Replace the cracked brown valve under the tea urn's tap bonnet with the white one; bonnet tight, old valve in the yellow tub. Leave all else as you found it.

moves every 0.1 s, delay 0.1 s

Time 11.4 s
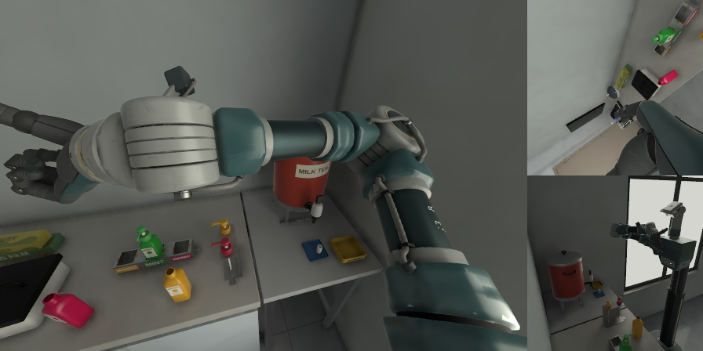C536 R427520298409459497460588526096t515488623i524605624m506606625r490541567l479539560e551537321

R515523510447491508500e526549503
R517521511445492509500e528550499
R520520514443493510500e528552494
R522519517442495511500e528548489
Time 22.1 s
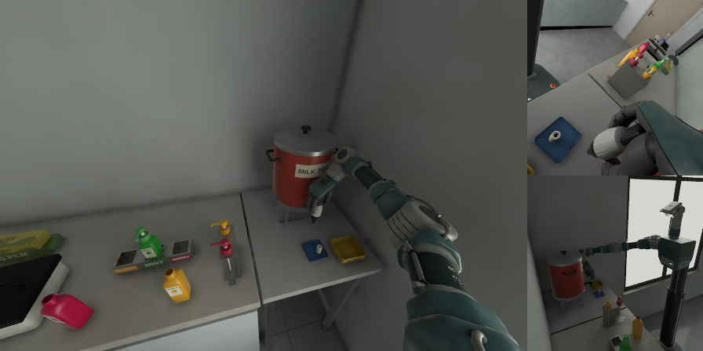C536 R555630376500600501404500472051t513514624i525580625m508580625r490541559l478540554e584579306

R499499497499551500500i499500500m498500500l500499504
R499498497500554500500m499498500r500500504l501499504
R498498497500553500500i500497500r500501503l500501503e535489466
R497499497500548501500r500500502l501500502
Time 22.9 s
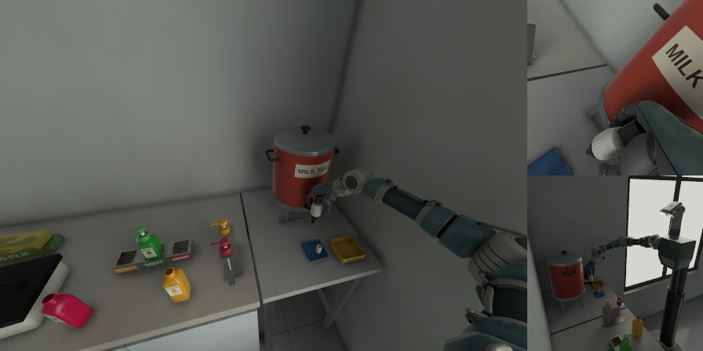C536 R555630376500600500453500588051t514514625i524579625m506580625r490540566l479539559e607574284

R499500498500540500500e496518499
R499499499501546500500e489526505
R500499499501552499500
R499499500500555499500
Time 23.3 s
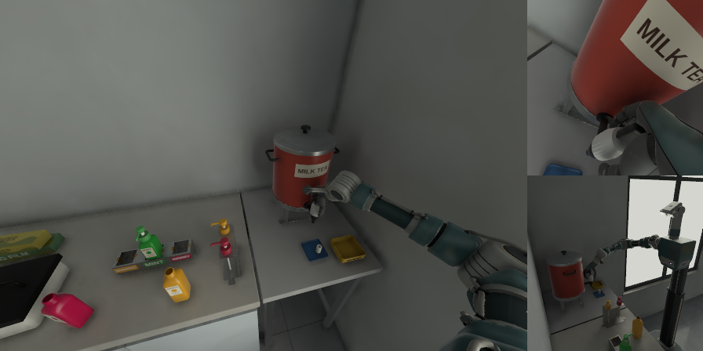C536 R555629376500600500518500598051t514514625i524579625m506580625r490540566l479539559e602582286

R499499500500553500500t501503500i500497500m500497500
R499499499500543500500t501505500i500495500m500496500
R500499498499531499500m500496500
R500499497499516499500t500505500i500495500m500496500
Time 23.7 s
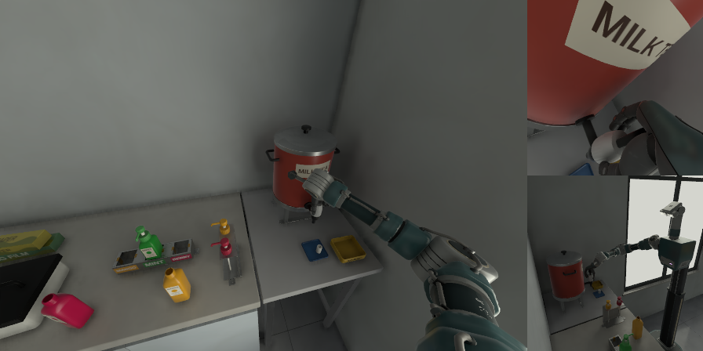C536 R555629376500600501573500568044t515517625i524575625m506576625r490540566l479539559e591591295

R499499498t500499500i500495500m500496500
Rt500499500m500496500
Ri500496500m500496500
Ri500496500m500496500
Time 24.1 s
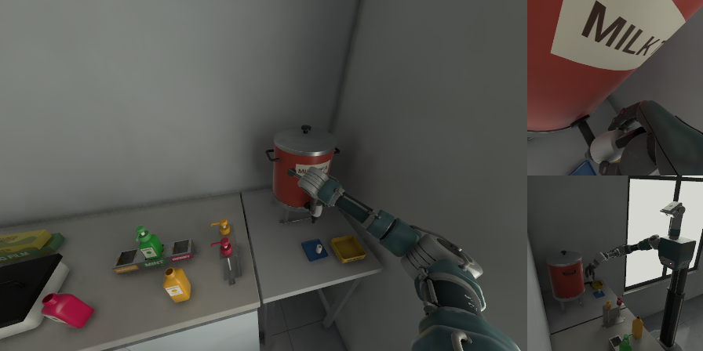C536 R555629376500600500576500565039t515516625i524570625m506571625r490540566l479539559e590591296

Ri500495500m500496501
Ri500501500m500496501
Ri500501500m500496500
Rm500494500
Rt501512498i499493499m500495498r500500499
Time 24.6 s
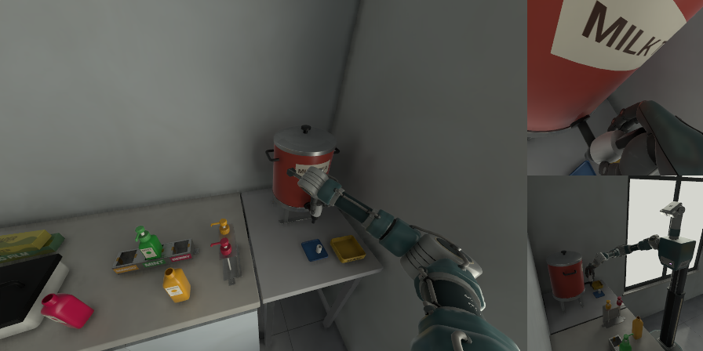C536 R555629376500600500576500565036t515517624i524569625m506567626r490540566l479539559e589591296

R499500499t502525494i498487497m500489495r500500497l500500498
Rt503536489i498482495m499484492
R498499499500493500500t503531491i498484495m499486493r500500497l501500497
R498499499500482500500t503524495i499488497m499489496r500500497l501501497
R498499498500468500500t502521495i499489497m500490496r500500497
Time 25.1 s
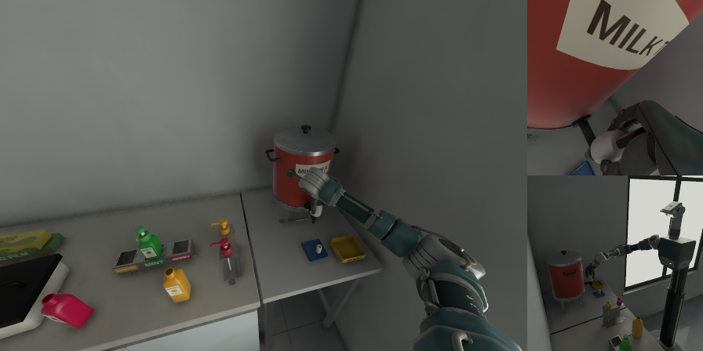C536 R555629376500600500567500574033t514519624i524568625m506566625r490540562l479539556e592590294

R498499498500454500500t502522495i499488497m500489496r500500497l500500498
R498500498500447501500t502520496i499489497m500490496r500500497l500500498e532475475
R498500497500446501500t502521495i498487497m500489496l500500498
R498500496500450500500t502524494i498486496m500488495r500501497l500501498e518478485
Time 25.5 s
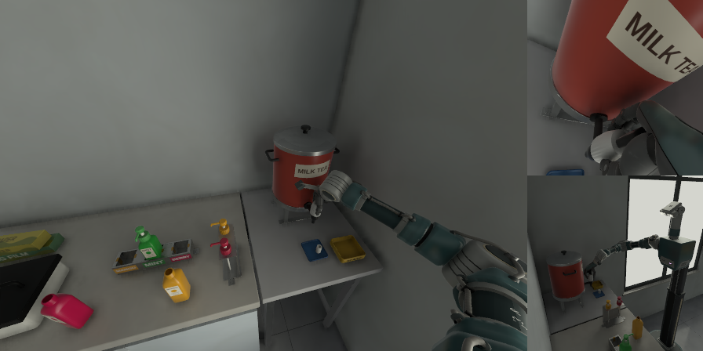C536 R554629376500600500500500600033t515520624i524570626m506567625r490540559l479540554e604581285

R499500496500455500500t501522494l500501498
R499499497500459501500t501521495
R499499496500460501500r499501499l500501499
R500499496500460500500
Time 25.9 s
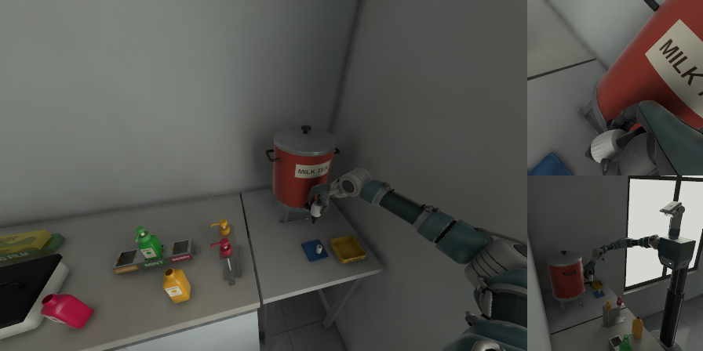C536 R554629376500600501441500581033t515521624i524570626m506568625r490541557l479541552e606578283

R500500496499459500500
R500499496499455500500r500501499l500501499
R501499496499450500500
R501500497499446500500
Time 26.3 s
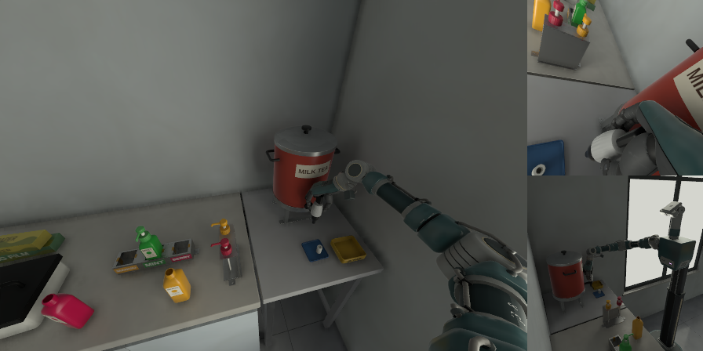C536 R554629376500600501404500527033t515521624i524570626m506568625r490542556l478542551e597583293

R502500496499445499500t501517496i499487497m500489496r500501500e452494545
R502499496500453499500t500507499i500495499m500495499e456488539
R503499497499465499500t500499500i500501500m500501500r500499500e461488530
R503499497499480499500t500499500m500501500r500499500
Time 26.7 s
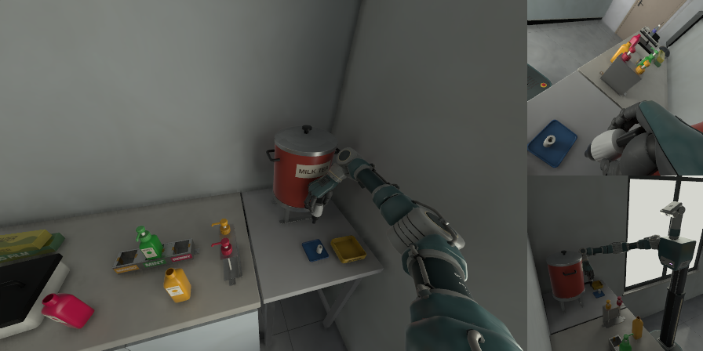C536 R554629376499600501408500461035t515520624i524571626m506569626r490543556l478542551e581580308

Rt500498500i499501500m500501500
R503500496499507499500t500497500i500501500m500501500
R502500496499521499500t500495500i500503500m500503499r500500501l500500501
R502500497500536499500t500494500i500507499m500509499r500500503l500498504
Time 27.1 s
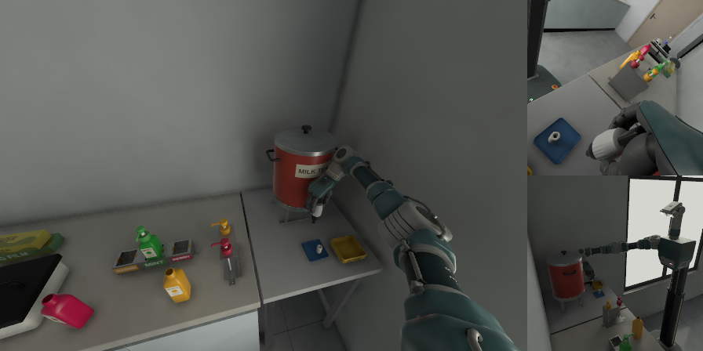C536 R555629376500600500405500468042t515517624i524575626m506574626r490542556l478542551e583580307

R501500498500548499500t500497500i500507499m500509498r500499504l500499503e543505464
R500499498499554500500i500503500r500498507l500499504
R498498497500555501500m500501500r500499505
R497498497500550501500m500498501r500500504l501498504
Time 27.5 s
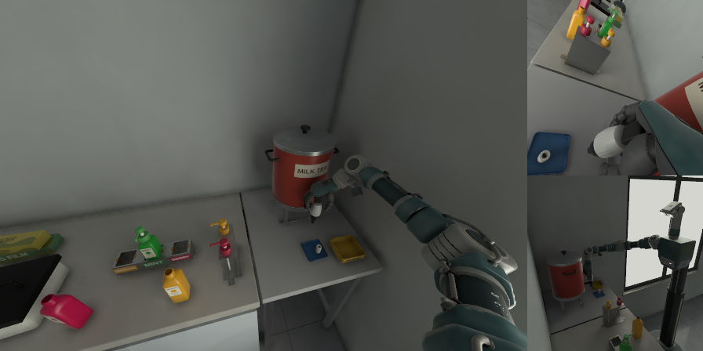C536 R554629376501600500409501541052t514514624i524580626m506582624r490540563l478541555e599580291

R498499498500544501500i500499500r500500502
R499500499500541500500r500500502l501499503
R499500499500540500500r500500502
R498499498500540500500l500500502e502502496
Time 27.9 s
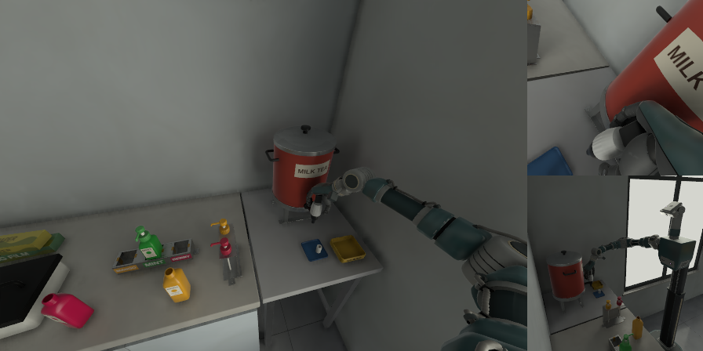C536 R554629376500600500451501587050t514514624i524579626m506580625r490540565l479539559e606576284

R498499498500541500500e495518499
R499499499501547500500e487529504
R500500499500553500500
R500499499500556499500
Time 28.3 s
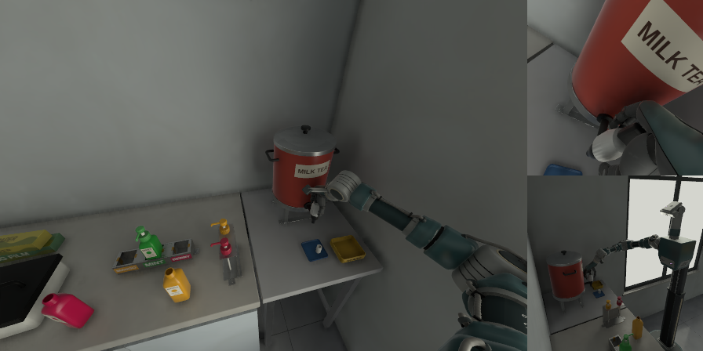C536 R554630376499600500517500599050t514514624i524579626m506580625r490540566l478539560e601586286

R499499499500554499500t501503500i500496500m500496500
R499499499500544499500t501505500i500495500m500495500
R499499498499531499500i500495500m501495500
R500500497499516499500t500504500i500494500m501495500
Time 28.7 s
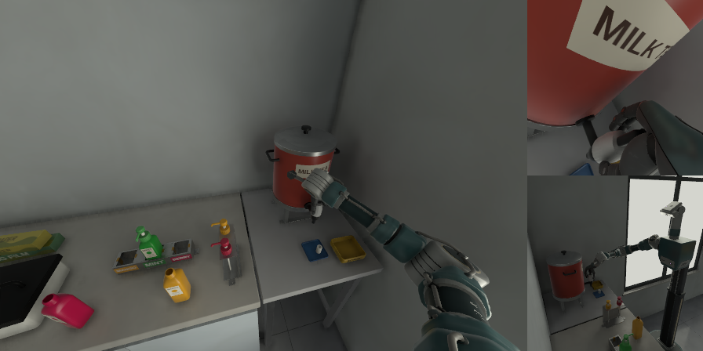C536 R554629376500600501573500568042t515518624i524575626m506575625r490540566l478539560e589594295

Rt500498500i500494500m500495500
Rt500498500i500494500m500495500
Ri500499500m500495500
R499499499500500500500m500495500
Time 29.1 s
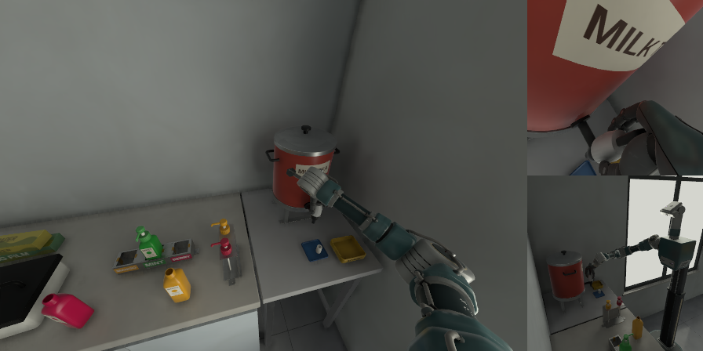C536 R555629376500600500576500565039t515516624i524570626m506569626r490540566l478539560e588595296

Rm500497499
R498499498500493500500t500509499i499494498m500496498r500500499l501500499
R498500498500481500500t501515498i499491498m500494497r500500497l501500497
R498499498500467500500t500511499i499493499m500495499
R499499498500454500500t500512498i499492498m500494498r500500497
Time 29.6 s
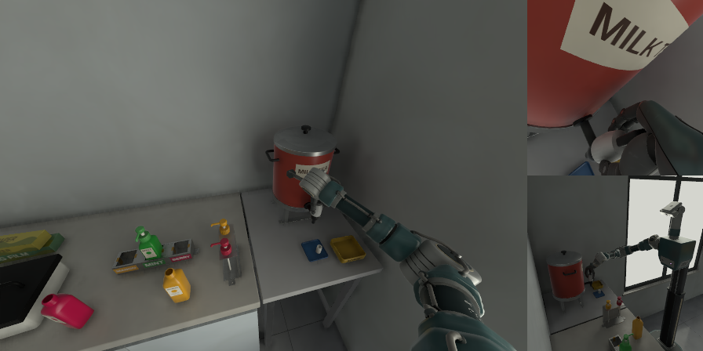C536 R554629376500600500562500578035t515519624i524569625m506568625r490540564l479539558e594592291

R499499498500447500500t500513498i499490498m500493498r500500497l501501497e534474476
R499499497500446501500t500515497i499489498m500491497
R499499497500449501500t500518496i498487497m499489496r500500497e519477486
R499499497500454501500t501520495i498485496m499488495r500500497l500500498
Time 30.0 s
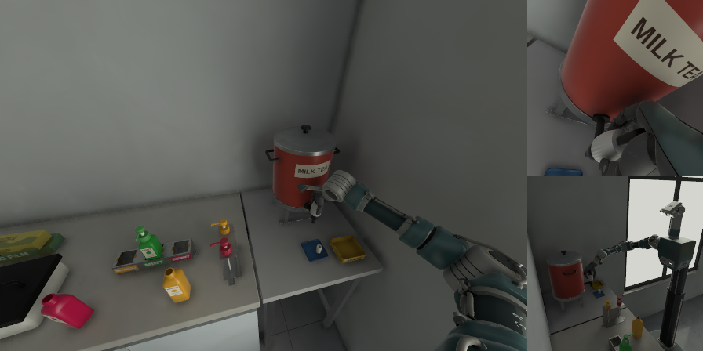C536 R554629376500600500491500600034t516520624i524570626m506569625r490540561l479540555e605582283

R499499497500458500500l500500498
R500499497500459500500r500501497l500500498
R500499497500459501500t501519496l500501498
R500499497500457500500
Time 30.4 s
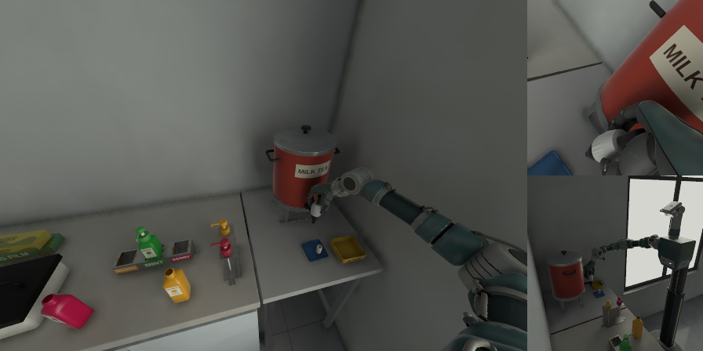C536 R554629376501600500434500575034t516521624i524570626m505569625r491541558l479540553e604582285

R501499497500453500500
R501499497499448500500r499501499l500501499
R501499497499445500500
R501499497500446499500t500515497i498489497m500491497e454489544
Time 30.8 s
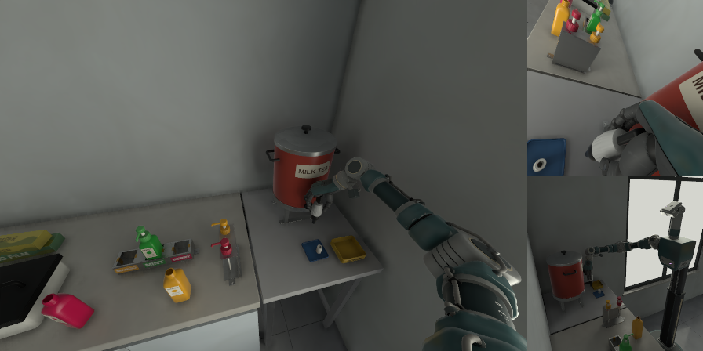C536 R554629376500600501401500513034t515521624i524570626m505569625r490542557l479541551e590585299

R502499497500456499500t500505499i499496499m500497499r501500500
R502499498499468499500t500499500i500501500m500501500r501499501l500499501
R502499498499482499500i500501500m500501500
R502499497500495499500t500498500i500501500m500501500
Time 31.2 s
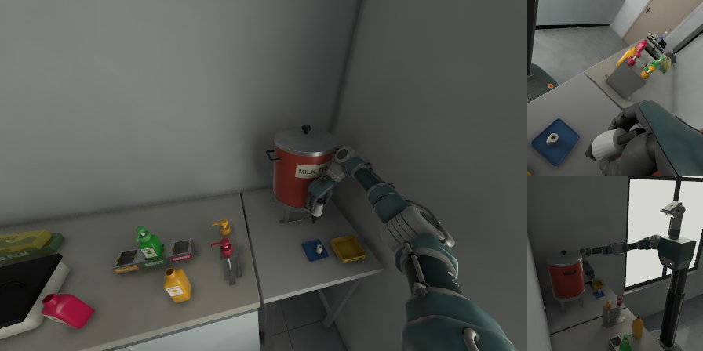C536 R554629376500600500410500456037t516520624i524572626m505571625r491541557l478541551e578580310

R502499497500510499500t500497500i500501500m500501500
R501499497499524500500t500494500i500505500m500506500r500500501l501500501
R501500497500539500500i500507499m501508499r499500503l500500502
R500500498500550500500t500497500i500507499m501508499r499499503l501499505e544507462
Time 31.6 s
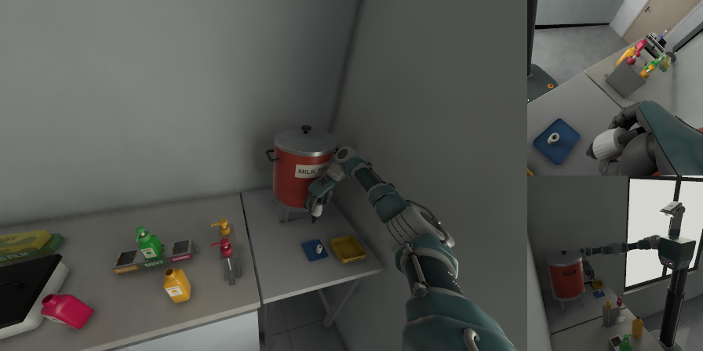C536 R555629376500600500403500477045t516516624i524576626m505576626r491541558l479540552e587584302

R499498497500554500500i500502500m501503500r499501505l500499504
R498498497500554500500r500500505
R497498498500549501500m500498500r500500504l500500502
R498499499501544501500r500499503
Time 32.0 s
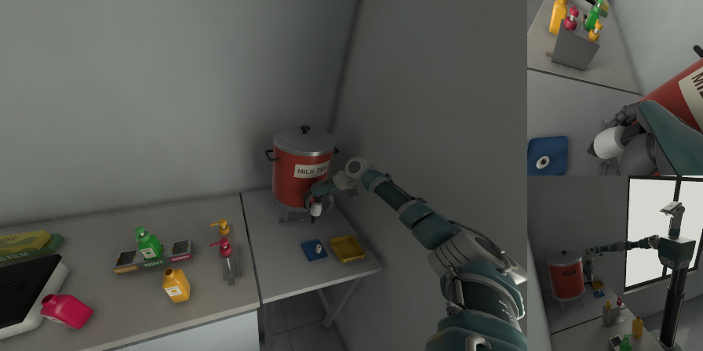C536 R554629376501600500415501552051t515514624i524580626m506581625r490541564l478539557e602581287

R499500499501542500500i500499500m500499500l500500502
R499499498500541500500
R498498499500540501500e499512495
R498500499500543500500l501500501e490529499
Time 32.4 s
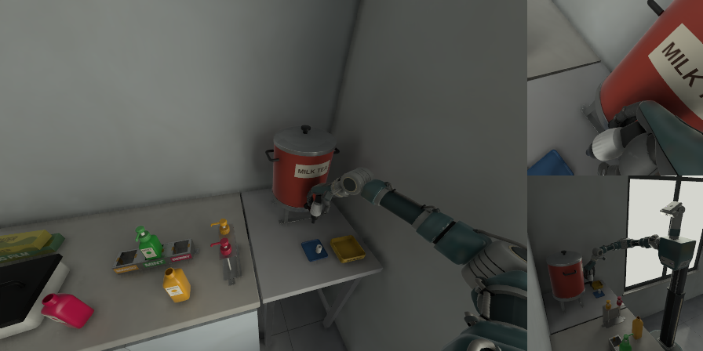C536 R554629376501600500461500592050t515514624i524579626m506579625r490540566l478539559e605581283

R499501499500549500500
R500499499500554500500
R500498499500556499500
R499499499500551499500t500505500i500495500m500495500
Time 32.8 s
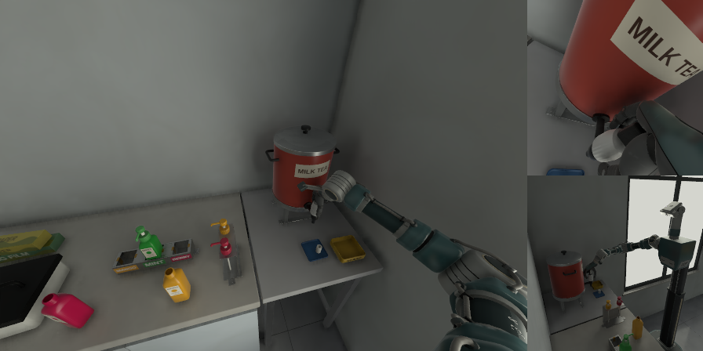C536 R554629376499600500533500594050t515514624i524579626m506579625r490540566l479539559e596592289

R498500499500540499500e470513522
R499499498499527499500i500494500m500495500
R500499497499513499500t499504500i500494500m500495500
Ri500494500m500495500
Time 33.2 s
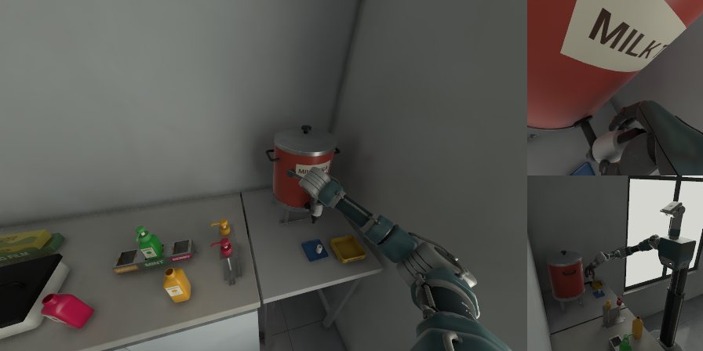C536 R554629376500600500576500565041t515518624i524574626m506574625r490540566l479539559e587596295

Rt500499500i500494500m500495500
R499499499i500499499m500495500
R499499499500494500500m500495500
R499499498500483500500t500504500i499496499m500499500
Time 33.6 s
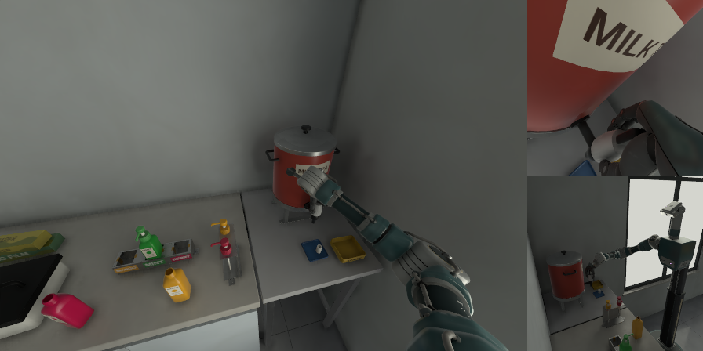C536 R554629376500600500576500565038t515517624i524570626m506569626r490540566l479539559e587596295

R499499498500470500500t500512499i499491499m500496498r500500498l500500499
R498500498500457501500t501518497i499488498m500493497r500500497l500500497
R498500498500448501500t501517497
R498500497500444500500t501518496i498487497m500492497r500500497e531472478
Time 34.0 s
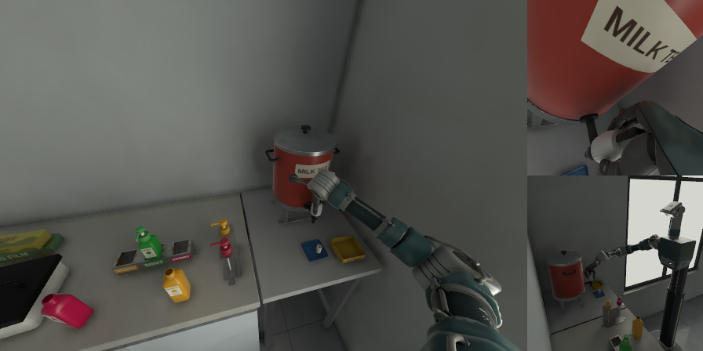C536 R554629376500600500534500594034t515520624i525570626m506568625r490540564l479539557e599590286

R498499497500447500500t501520495i498485496m500490496r500500497l501501498
R499499497500453501500t501520495l501501498
R499499497500457501500t502520495i498484496r500500497l501501498
R499499496500458500500l500500498
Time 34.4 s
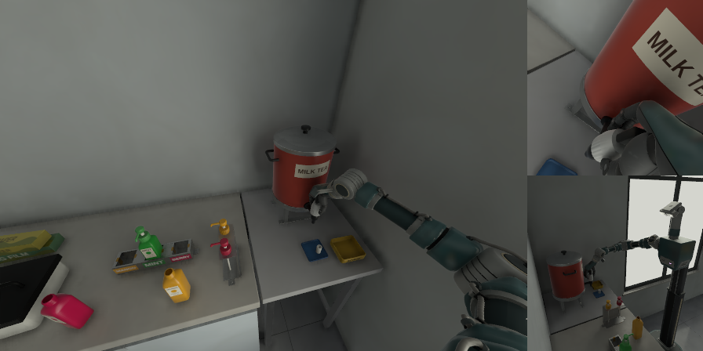C536 R554629376501600500461500592033t515521624i525570626m506568625r490540561l479540555e605582282

R499499496500457500500r500501497l500500498
R500499497499456500500
R500499497499452500500r500501498l500501498
R500499496499448500500
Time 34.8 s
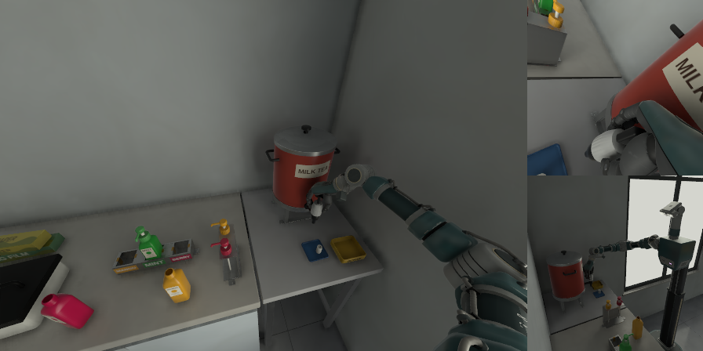C536 R554629376501600501413500550033t515521624i525571626m506569625r490541558l479540553e598586290

R500500496499445500500e459495541
R501499497499446500500t502515497i498488497m500492497r500501499e454485544
R502499497499455499500t501505499i499496499m500497499r500501500
R502499497499468499500t500499500i500501500m500501500r500500501
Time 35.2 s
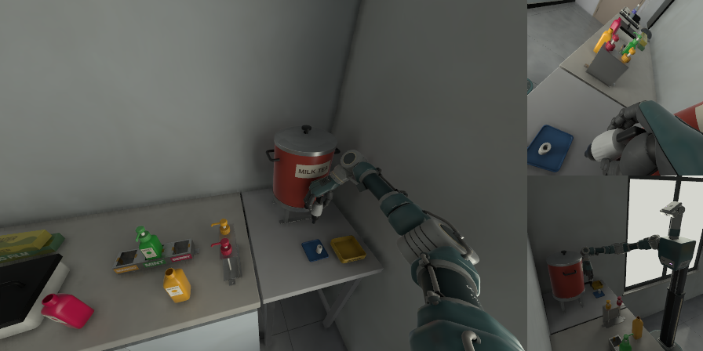C536 R554629376499600501403500475034t515521624i525571626m506569625r490541557l478541551e582582306

R502499496500483499500i500501500m500501500r500499501l500500501
R502499496500496499500t500498500i500501500m500501500
R502499497499510499500t500497500i500501500m500502500
R501499497499523499500t500494500i500506500m500506500r500500501l500499501
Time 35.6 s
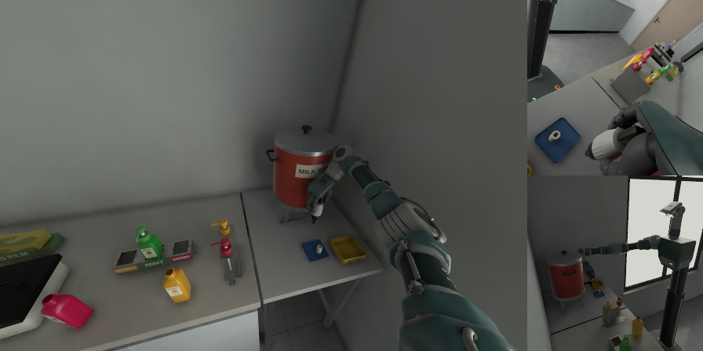C536 R554628376499600501410500457038t515520624i525574626m506572626r490541558l478541552e579581308

R500500497499539499500t500494500i499508499m500508499r500499503l500500502
R500500497500550500500t500497500i499506499m501508499r500500506l501498505
R500499497500554500500i499501499m501503499l500499503e543501460
R498498497500554500500m501500500r500499503l500500503
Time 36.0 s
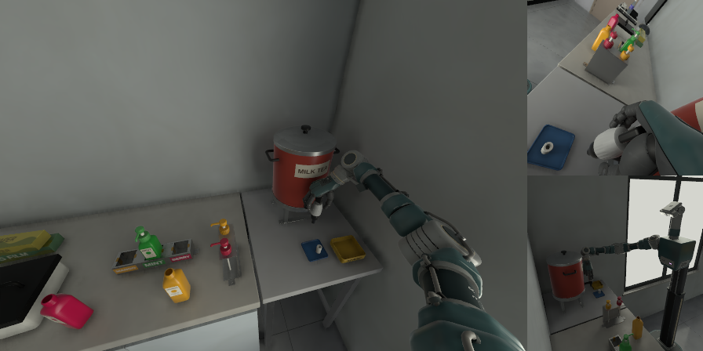C536 R555629376501600500401501516052t515514624i524581625m506581625r491540562l479540556e595585293

R497498498500550501500r500500502l500500502
R498499499501545501500r500500502
R499500499501542501500m499499500l501499502
R498500498500540500500e506501491
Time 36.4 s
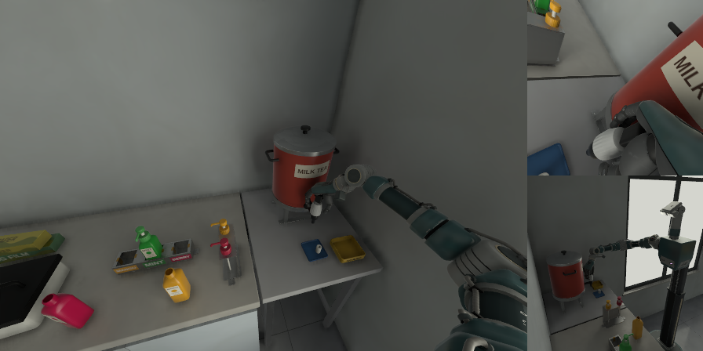C536 R554629376501600500436500577050t515514624i524580625m507580625r491540565l478540558e605580284

R498499498500541500500e497516496
R499499499500544500500e490525500
R499500499500549500500
R499499499500553500500
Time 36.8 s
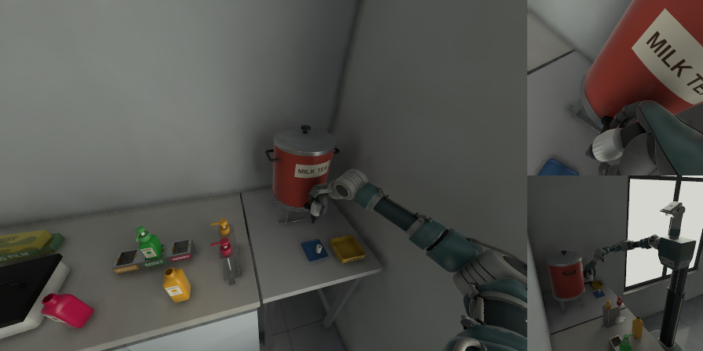C536 R554629376500600500494500600050t515514624i524580625m506579625r491540565l479539559e601589284

R499499499500555500500
R499499499500551499500t500505500i500495500m500496500
R499499499500540499500
R499499498499526499500m500496500
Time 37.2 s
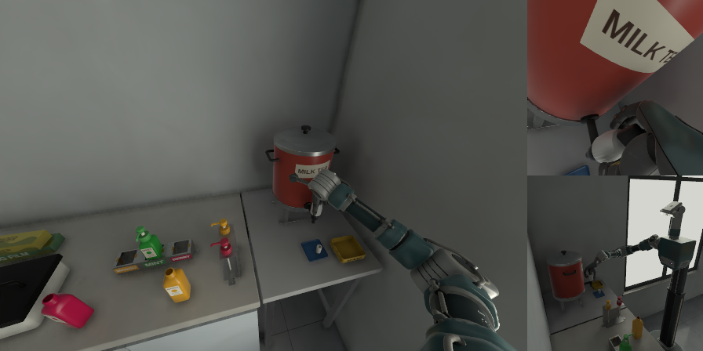C536 R554628376500600501565499576046t515516624i524578625m506578625r491540565l479539559e588598293

R500500497499512499500t500499500i500496500m500496500
Ri500496500m500496500
Ri500496500m500496500
Ri500496500m500496500
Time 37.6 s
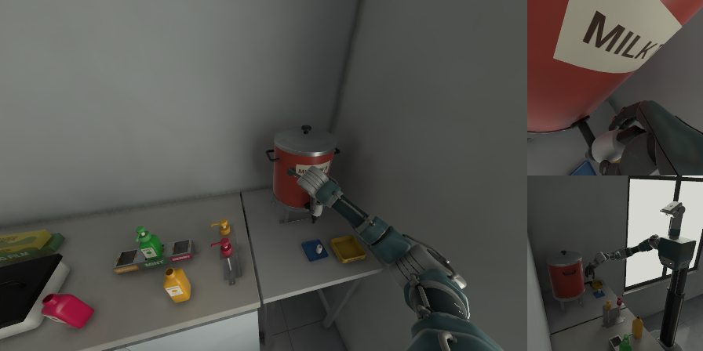C536 R555629376500600501576499565041t515517624i524572625m506573625r491540565l479539559e586599295

Ri500496500m500496500
R498499499500494500500i500501500m500496500
R498499499500483500500t500502500i500501500m501500500
R499499498500468500500t501510499i499496499m500497499r500500499l500500499
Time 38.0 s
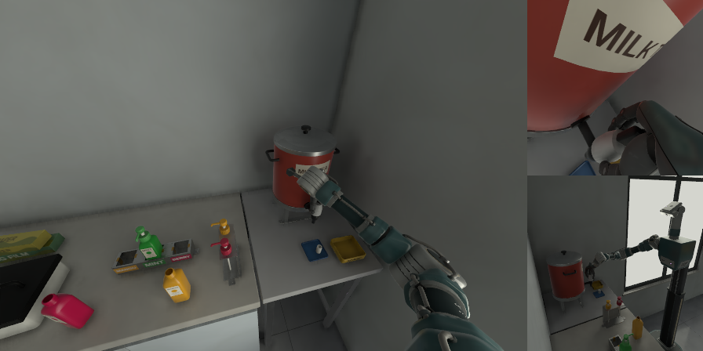C536 R554629376500600500572500570039t515516624i524571625m506570625r491540565l479539559e588598293

R499499498500455500500t502519497i499491498m500493497r500500497l500500497
R499499498500448501500t502520496i499489498m500491497e536475476
R499499498500446501500t501520495i499488497m500490496r500500497
R498498498500449501500r500500497l501501498e522473487
